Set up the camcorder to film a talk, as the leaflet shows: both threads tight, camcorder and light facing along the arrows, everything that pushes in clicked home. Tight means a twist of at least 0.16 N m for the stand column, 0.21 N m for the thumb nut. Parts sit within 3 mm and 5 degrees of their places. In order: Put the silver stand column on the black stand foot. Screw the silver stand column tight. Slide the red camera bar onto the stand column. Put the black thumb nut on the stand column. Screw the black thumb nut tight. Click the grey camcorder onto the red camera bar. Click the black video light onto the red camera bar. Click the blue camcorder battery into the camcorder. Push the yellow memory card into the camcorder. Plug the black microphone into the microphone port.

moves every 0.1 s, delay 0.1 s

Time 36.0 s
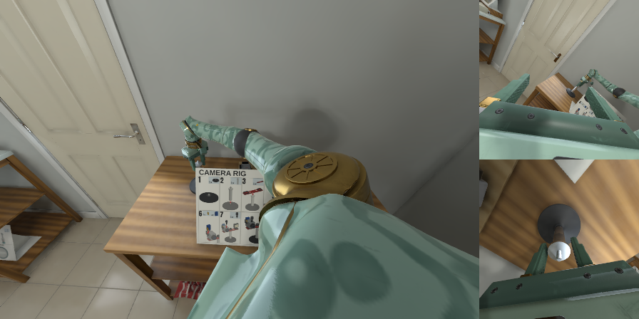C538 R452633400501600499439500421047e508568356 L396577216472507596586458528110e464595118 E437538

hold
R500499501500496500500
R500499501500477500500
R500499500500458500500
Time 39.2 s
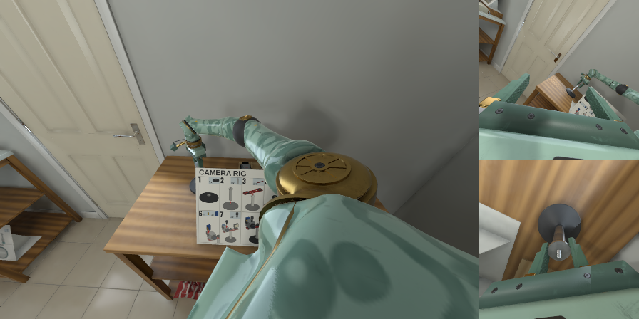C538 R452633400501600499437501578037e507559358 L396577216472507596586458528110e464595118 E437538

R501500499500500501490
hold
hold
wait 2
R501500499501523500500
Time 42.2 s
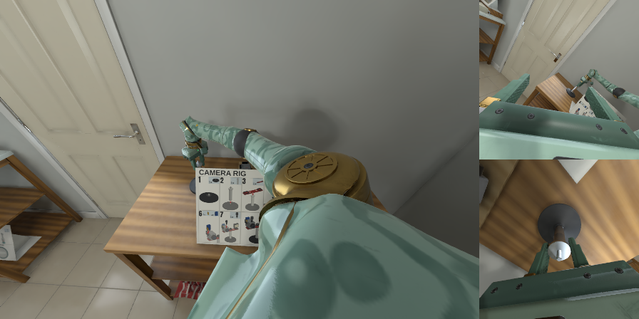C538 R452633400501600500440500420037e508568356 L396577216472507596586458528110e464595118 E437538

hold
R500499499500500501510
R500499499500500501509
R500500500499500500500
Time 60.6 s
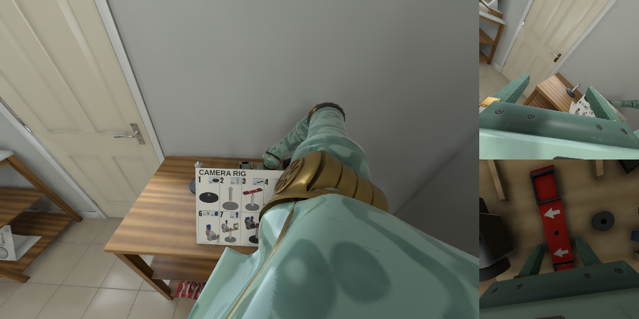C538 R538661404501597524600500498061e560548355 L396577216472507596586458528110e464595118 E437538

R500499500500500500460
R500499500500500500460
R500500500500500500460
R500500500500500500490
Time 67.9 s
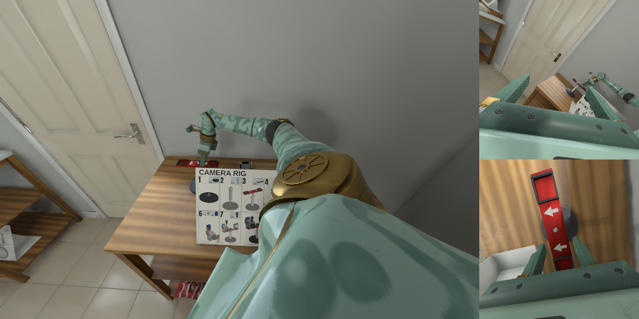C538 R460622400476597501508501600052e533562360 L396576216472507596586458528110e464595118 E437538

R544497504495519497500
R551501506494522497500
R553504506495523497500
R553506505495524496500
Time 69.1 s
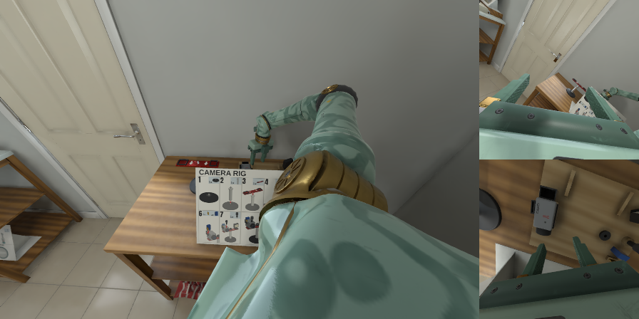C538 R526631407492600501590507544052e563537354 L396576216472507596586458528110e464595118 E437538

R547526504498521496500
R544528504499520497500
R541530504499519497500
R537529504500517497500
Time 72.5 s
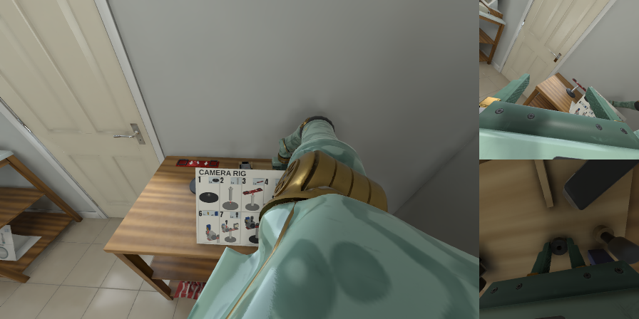C538 R558661410500600500600500495030e557558356 L396576216472507596586458528110e464595118 E437538

R497476499500499500500
R494469499500498500500
R489467499499497500500
R481465498499495500500
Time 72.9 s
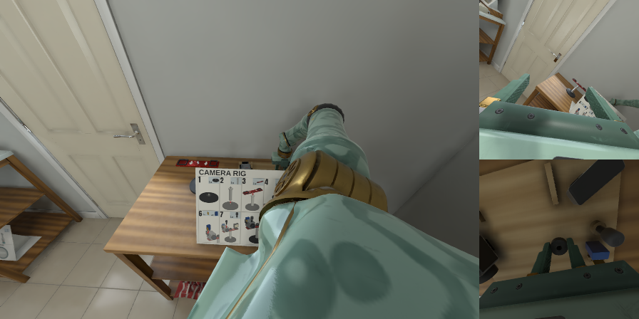C538 R556650410500600500600500497030e560549355 L396576216472507596586458528110e464595118 E437538

R474465497500493500500
R467463496500491500500
R463464495499490501500
R459468495500489501500e503492498
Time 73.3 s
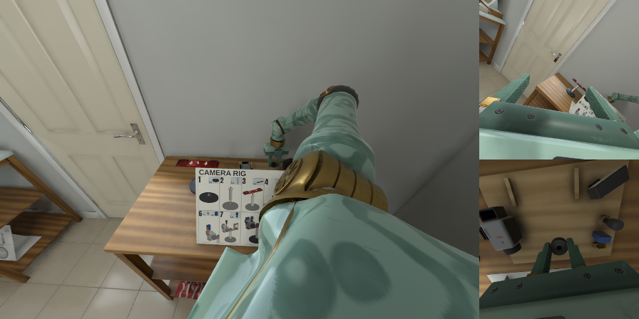C538 R543635408501600500600499509030e563537354 L396576216472507596586458528110e464595118 E437538

R455472496500488500500
R452478496500488500500
R450483494500487500500
R448486494500486500500
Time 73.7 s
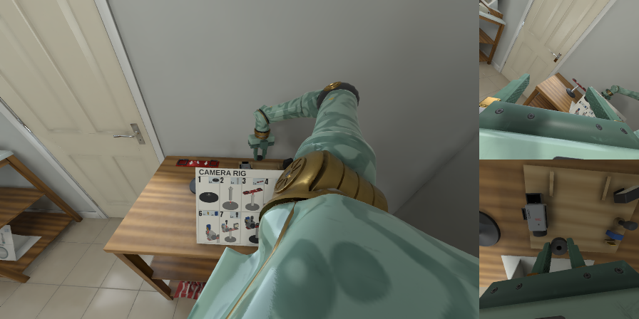C538 R523623406500600500596500527030e563536354 L396576216472507596586458528110e464595118 E437538

R449488495500487500500
R449490495500487501500
R448492494500486501500
R447494494500486500500
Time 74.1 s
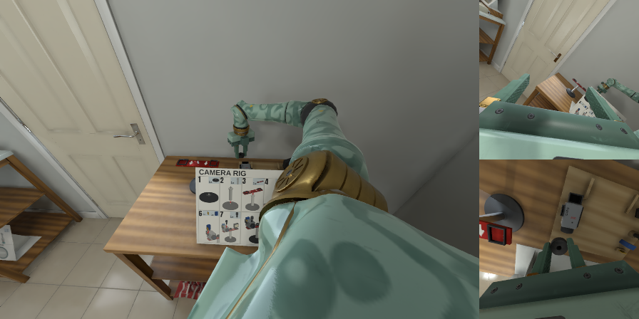C538 R500618404500600500588500547030e556547357 L396576216472507596586458528110e464595118 E437538

R447496495500486500500
R447497495501486500500
R447498494501486500500
R450500494501487500500
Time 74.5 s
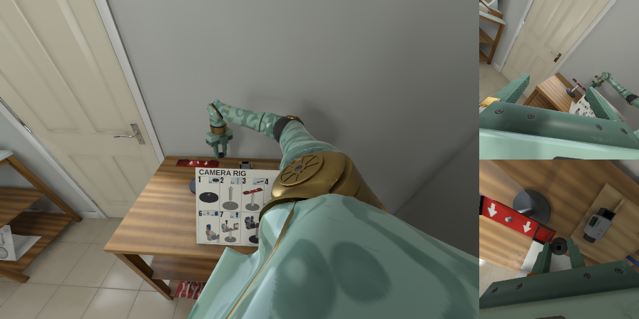C538 R477616401500600500576500565030e539560360 L396576216472507596586458528110e464595118 E437538

R455501495501488500500
R465502497501490500500
R476502498501493500500
R488501498
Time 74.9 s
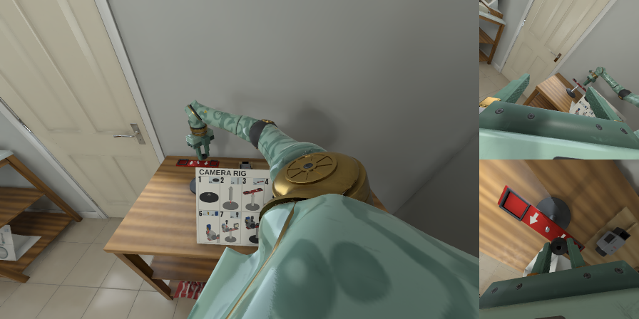C538 R459617400500600500564500577030e520563360 L396576216472507596586458528110e464595118 E437538

hold
R501500500
hold
hold
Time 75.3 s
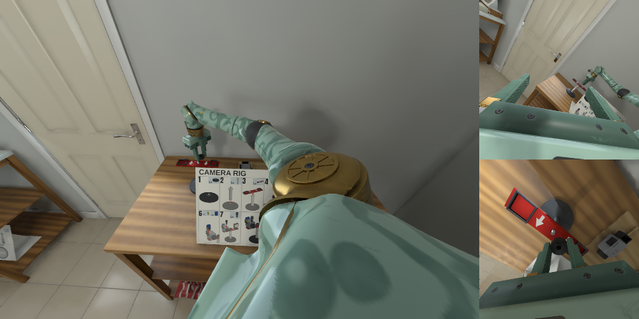C538 R457617399500600501563499578030e517563360 L396576216472507596586458528110e464595118 E437538

hold
R501500500
hold
R501500500
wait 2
R492501501499500500500e489495499
R484502502e479493498
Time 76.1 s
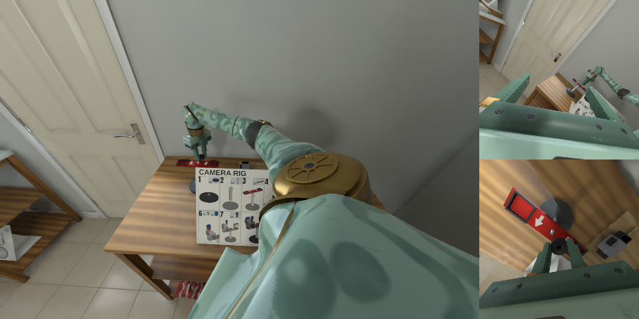C538 R457618399500600501563499578030e517563360 L396576216472507596586458528110e464595118 E437538

R486505502
R494508501500499500500
R500508500
R501507500
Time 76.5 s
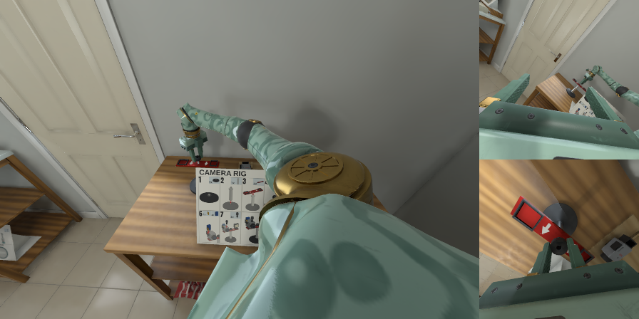C538 R452621400501600499563500578030e511562359 L396577216472507596586458528110e464595118 E437538

R500507500
R499507499
R500505500
hold
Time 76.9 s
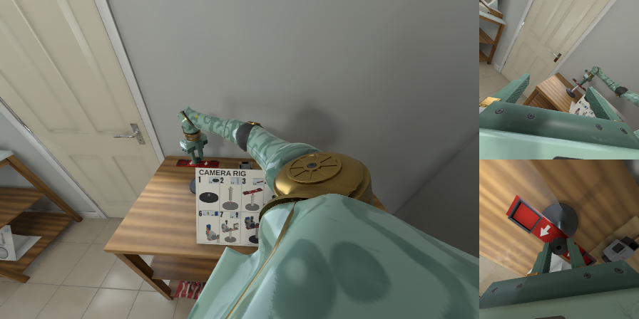C538 R452624400500600499562500578030e510564358 L396577216472507596586458528110e464595118 E437538

hold
R500501500500522500500
R501501500500544500500e502501500
R501501500500550500500
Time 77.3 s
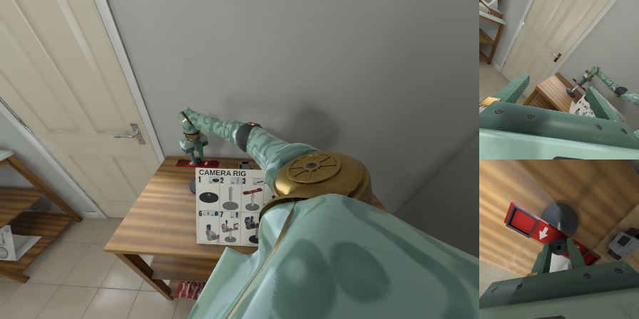C538 R452624400501600499578500562030e510564358 L396577216472507596586458528110e464595118 E437538

R501501500500551500500e500499501
R501501500500551500500
R501501500500552500500
R501501500500551500500e501500500
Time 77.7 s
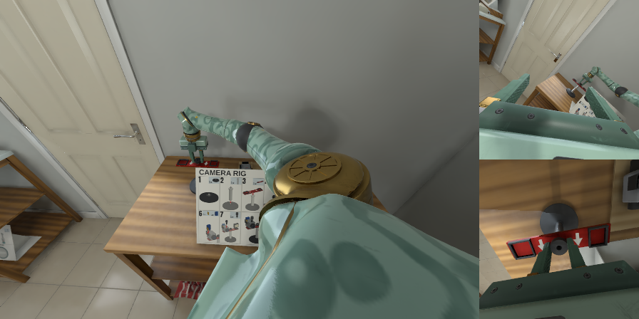C538 R452624400501600499599499490030e510564358 L396577216472507596586458528110e464595118 E437538

R501501500500552501500
R501501500500552501500e502500501
R501501500500551500500
R501501500500550500500e501500500
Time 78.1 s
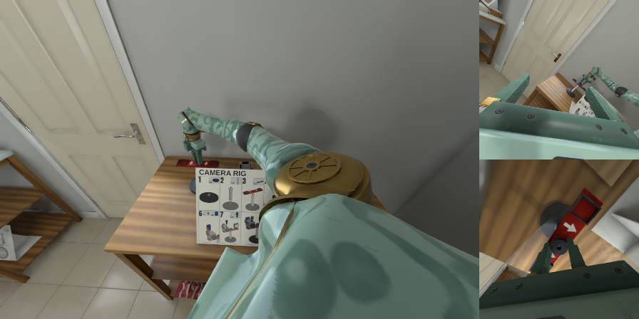C538 R452624400501600500563499422030e510564358 L396577216472507596586458528110e464595118 E437538

R501501500500552500500
R501501500500552500500e501500500
R501501500500551500500
R501500500500550500500
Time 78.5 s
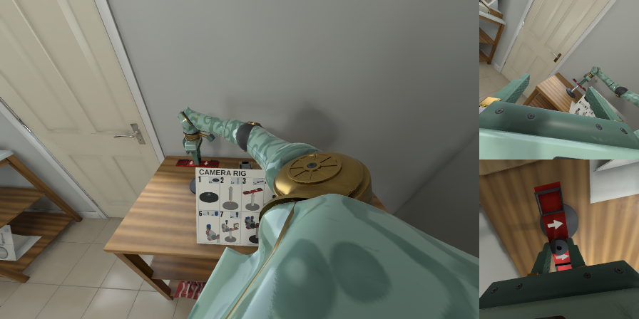C538 R452624400501600499490500400030e510564358 L396576216472507596586458528110e464595118 E437538

R501500500500548500500
R501500500500530500500
hold
R501500500500501500500
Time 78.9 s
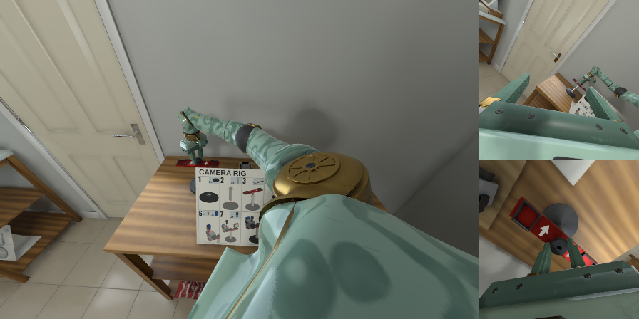C538 R452624400501600499439500420030e510565358 L396576216472507596586458528110e464595118 E437538

hold
R501500500500500500510
hold
hold
hold
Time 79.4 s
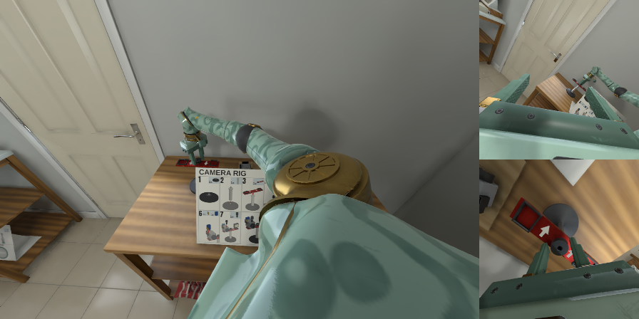C538 R452624400501600499439500421040e510565358 L396576216472507596586458528110e464595118 E437538

R500500500500496500500
R500500500500477500500
R500499499500457500500
R501499499500448500500
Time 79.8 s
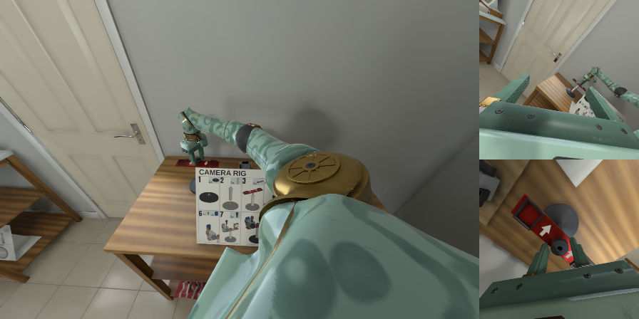C538 R452624400501600499445500416040e510565358 L396576216472507596586458528110e464595118 E437538

R500500500500447500500
R500500500500447500500
R500500500500447500500
R500499500500446500500
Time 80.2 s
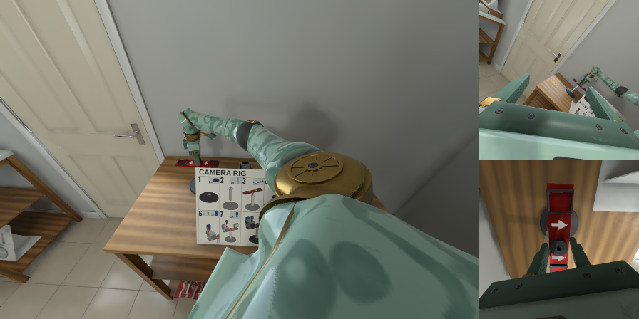C538 R452624400501600499530499405040e510562358 L396576216472507596586458528110e464595118 E437538

R501499500500447500500
R501499500500447501500
R500500500500447500500
R500500500500446500500
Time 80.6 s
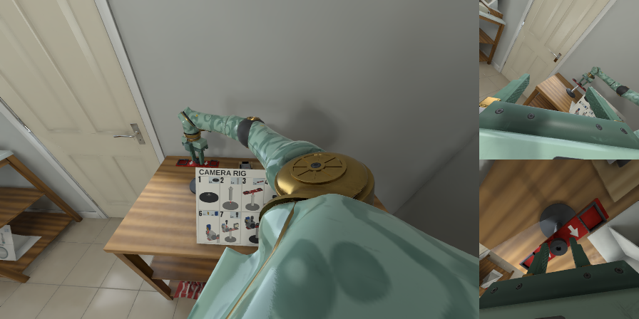C538 R452624400500600499591499457040e511560359 L396576216472507596586458528110e464595118 E437538

R500499499500446500500
R500499500500446500500
R500499500500447500500
R500500500500447500500
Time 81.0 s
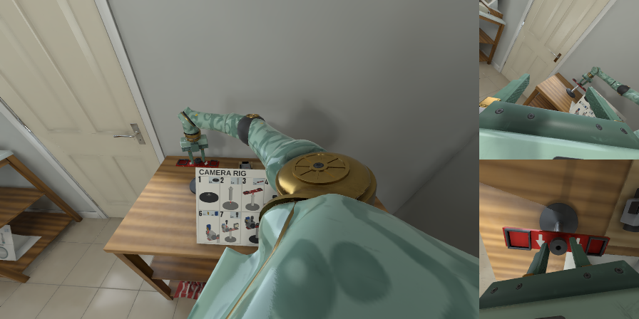C538 R452624400501600499592500538040e511558359 L396576216472507596586458528110e464595118 E437538

R500500500500446500500
R500500500500447500500
R500499500500447500500
R500499500500447500500
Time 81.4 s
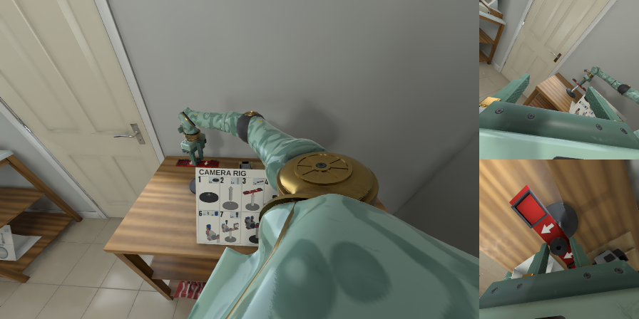C538 R452624400501600499544500590040e510557360 L396576216472507596586458528110e464595118 E437538

R501500500500447500500
R501500500499446500500
R500499500499450500500
R500499499500470500500
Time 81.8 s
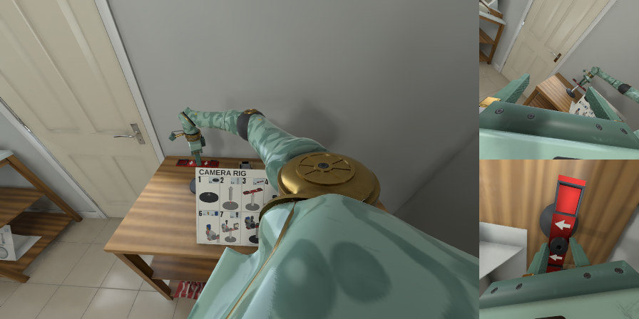C538 R452624400501600499455501589040e510555360 L396576216472507596586458528110e464595118 E437538

R500500499500490500500
hold
R500500500500501500460
R500499500
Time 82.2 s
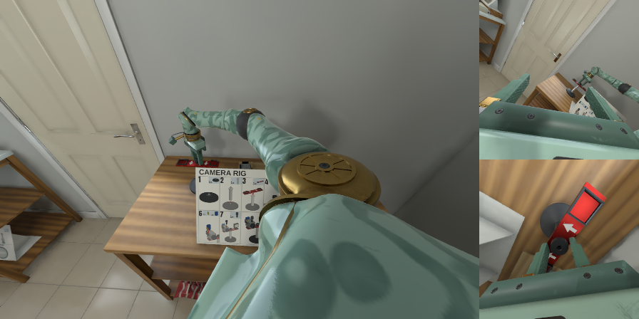C538 R452624400501600499432501573040e510555360 L396576216472507596586458528110e464595118 E437538

R501499499500500500500
hold
hold
hold
R500499500500523500500
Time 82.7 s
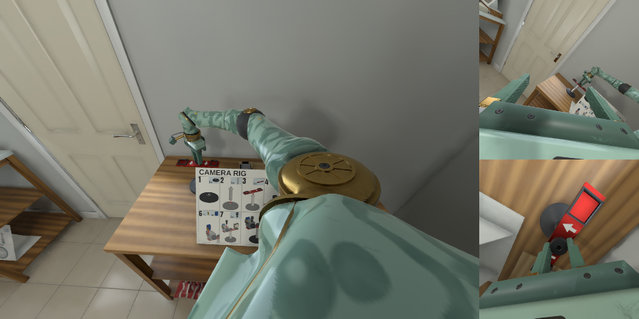C538 R452624400501600499432501574030e510555360 L396576216472507596586458528110e464595118 E437538

R500499500500546500500
R500499499500553500500
R500499500500553500500
R500499500501553500500
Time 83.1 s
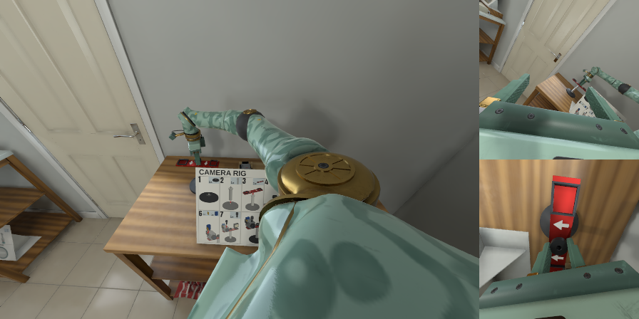C538 R452624400501600499481501598030e510555360 L396576216472507596586458528110e464595118 E437538

R500499500501553500500
R501499500500553500500
R501499500500554500500
R500499500501554500500
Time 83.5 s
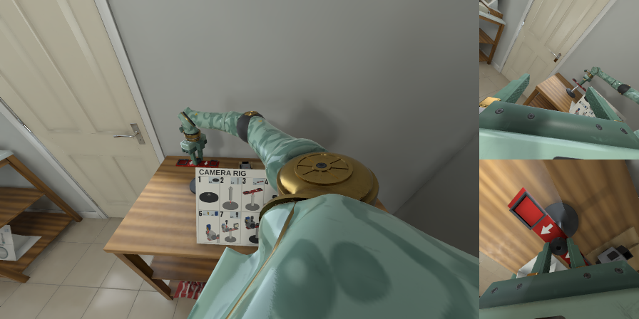C538 R452624400501600499559501581030e510557360 L396576216472507596586458528110e464595118 E437538

R500499500501554500500
R501499501500554500500
R501499501500554500500
R501499501500554500500e500507498
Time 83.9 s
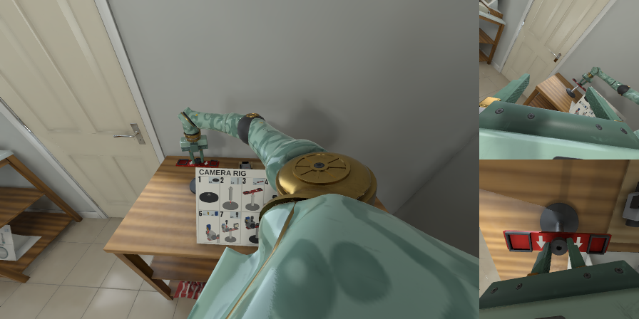C538 R452624400500600499598500522030e511558359 L396576216472507596586458528110e464595118 E437538

R501499501500554500500
R501499500500553500500
R501499500500551500500
R501499501500538500500
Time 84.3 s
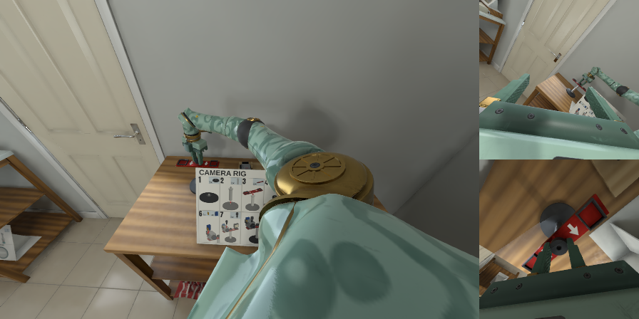C538 R452625400500600500576500434030e511561359 L396577216473507596586458528110e464595118 E437538

R501499500500525500500
R502499500500519500500
R502499500500518500500
R502499500500517500500
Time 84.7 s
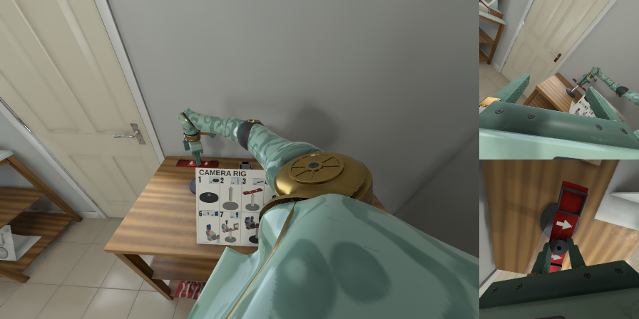C538 R452625400500600500539500408030e511562359 L396577216472507596586458528110e464595118 E437538

R502499500499520500500
R501499500499533500500
R502499500499547500500
R502499500499552500500
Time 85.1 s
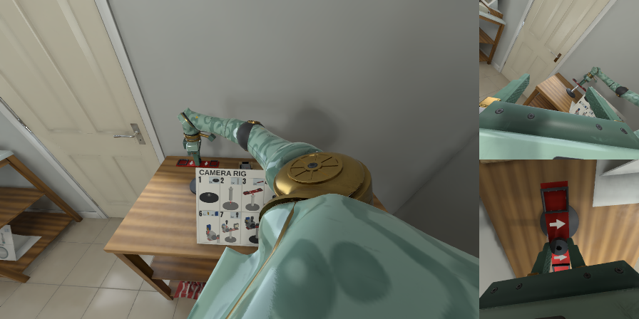C538 R452625400500600500502500400030e511563358 L396577216472507596586458528110e464595118 E437538

R501499500499549500500
R502499500499531500500
hold
hold
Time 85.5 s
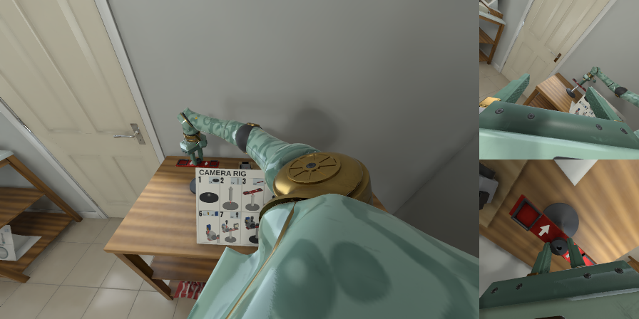C538 R452625400501600500442501418030e510565358 L396577216472507596586458528110e464595118 E437538

hold
R501499499500500501510
hold
hold
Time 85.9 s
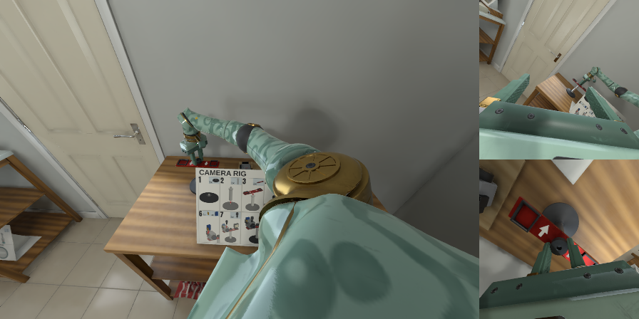C538 R452625400501600500439501421040e510565358 L396577216472507596586458528110e464595118 E437538

R501499500499499500500
R500500500499487500500
R499500499500466500500
R500500500500451500500
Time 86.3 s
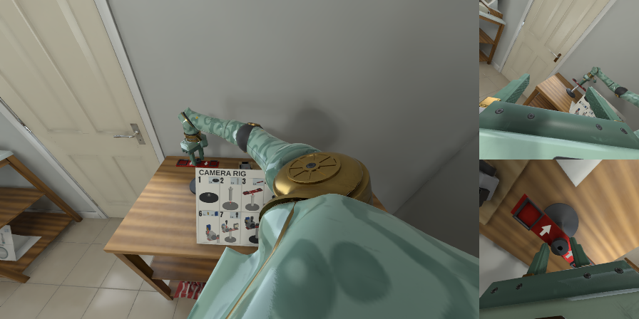C538 R452625400500600499452500412040e510565358 L396577216472507596586458528110e464595118 E437538

R501499500500447500500
R500499499500447500500
R500499499500447500500
R500499500500446500500
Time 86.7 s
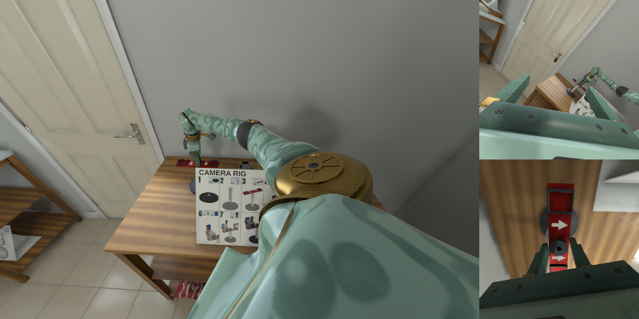C538 R452624400500600499530499405040e510562358 L396577216472507596586458528110e464595118 E437538

R500500500500447500500
R500500500500447500500
R501500500501446500500
R501499500500447500500
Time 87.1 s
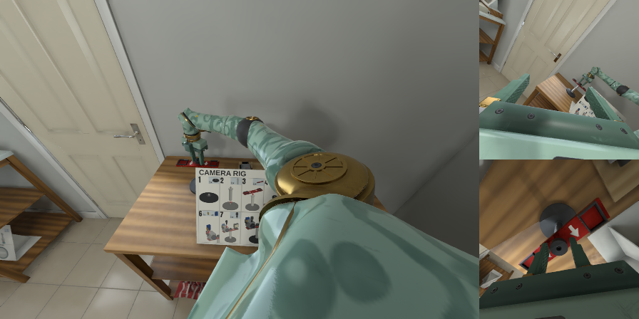C538 R452625400501600499591499458040e510560359 L396577216472507596586458528110e464595118 E437538

R500499500500447500500
R500499500500446500500
R500499500500446500500
R500500500500446500500
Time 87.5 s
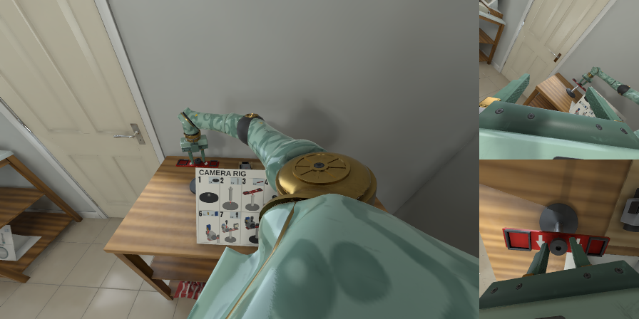C538 R452624400501600499593499538040e510558359 L396577216472507596586458528110e464595118 E437538

R500500500500447500500
R500500499500446500500
R500499499500446500500
R501499500500447500500
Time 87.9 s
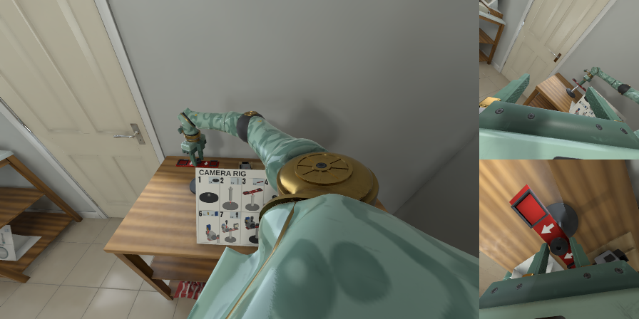C538 R452625400501600500534500594040e510557360 L396577216472507596586458528110e464595118 E437538

R501500500499448500500
R500500500499447500500
R500499500500447500500
R500499500500459500500
